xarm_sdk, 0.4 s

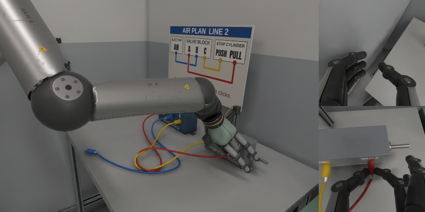R 482 -659 59, 48 -27 -83, -42 -91 6, 7, tips 0 -14 143, 23 78 145, 0 11 145, -23 78 145. L 576 276 214, 63 11 -77, 16 -99 -1, 24, tips 0 22 145, 23 -20 147, 0 -20 147, -23 -20 147. Base. Camera -152 -786 431, 80 50 -34, 53 -85 2
right.set_servo_cartesian([481.9, -658.8, 59.2, 176.2, -33.3, -22.8])
right.set_gripper_position(46)
right.move_thumb(0.0, -13.6, 143.3)
right.move_index(23.0, 77.8, 145.2)
right.move_middle(0.0, 11.0, 144.8)
right.move_ring(-23.0, 77.9, 145.1)
left.set_servo_cartesian([576.1, 275.8, 214.3, -179.6, -40.0, 8.9])
left.set_gripper_position(165)
left.move_thumb(0.0, 22.2, 145.2)
left.move_index(23.0, -19.9, 146.6)
left.move_middle(0.0, -19.9, 146.6)
left.move_ring(-23.0, -19.9, 146.6)
base.move(0.0, 0.0, 0.0)

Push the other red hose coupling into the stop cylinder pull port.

right.set_servo_cartesian([491.1, -662.6, 60.6, 176.3, -33.9, -22.9])
right.set_gripper_position(0)
right.move_thumb(0.0, 15.9, 125.6)
right.move_index(23.0, 77.0, 145.2)
right.move_middle(0.0, -30.0, 114.8)
right.move_ring(-23.0, 77.8, 145.1)
left.set_servo_cartesian([577.7, 275.0, 213.5, -179.5, -39.9, 8.9])
left.set_gripper_position(168)
left.move_thumb(0.0, 22.6, 145.3)
left.move_index(23.0, -20.3, 146.7)
left.move_middle(0.0, -20.3, 146.7)
left.move_ring(-23.0, -20.3, 146.7)
base.move(0.2, -0.1, 0.0)
